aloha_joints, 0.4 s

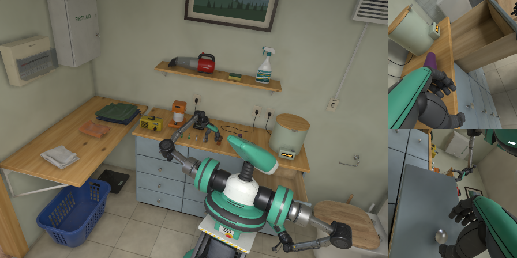R joints 60 83 -125 121 -129 -74 96, 321 -193 742, 97 25 -5, -19 84 50, 52, tips 15 14 125, 21 80 126, 4 81 125, -13 80 122, -27 82 110. L joints 111 83 -71 99 118 -85 -38, 484 350 1005, 1 0 -100, -52 86 -1, 44, tips 15 -18 125, 21 -76 125, 4 -76 125, -12 -77 121, -28 -78 109. Torso joints 142. Base. Camera -970 -147 2011, 78 35 -52, 46 -88 10
[1.934, 1.445, -1.237, 1.726, 2.067, -1.481, -0.659, 0.45, 0.015, -0.018, 0.125, 0.021, -0.076, 0.125, 0.004, -0.076, 0.125, -0.012, -0.077, 0.121, -0.028, -0.078, 0.109, 1.051, 1.443, -2.178, 2.104, -2.256, -1.289, 1.681, 0.54, 0.015, 0.014, 0.125, 0.021, 0.080, 0.126, 0.004, 0.081, 0.125, -0.013, 0.080, 0.122, -0.027, 0.082, 0.110, 0.142, 0.000, 0.000, 0.000]

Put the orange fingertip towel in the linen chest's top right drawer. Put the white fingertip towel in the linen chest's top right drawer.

[1.934, 1.447, -1.237, 1.726, 2.067, -1.481, -0.661, 0.45, 0.015, -0.018, 0.125, 0.021, -0.076, 0.125, 0.004, -0.076, 0.125, -0.012, -0.077, 0.122, -0.028, -0.079, 0.109, 1.051, 1.439, -2.177, 2.101, -2.255, -1.289, 1.680, 0.55, 0.015, 0.013, 0.125, 0.021, 0.080, 0.126, 0.004, 0.081, 0.125, -0.013, 0.081, 0.122, -0.027, 0.082, 0.109, 0.142, 0.000, 0.001, 0.001]
